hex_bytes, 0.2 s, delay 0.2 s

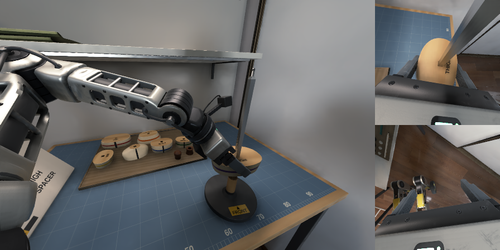R 414 245 -32, 0 100 0, 88 0 -47, 110. L 124 216 267, 71 70 12, 16 1 -99, 84. Base. Head 28 24. Camera 1105, 0 41 91, 100 0 0

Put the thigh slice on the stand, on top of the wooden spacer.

8008008008008008000007AC802858800800800103800800800800800
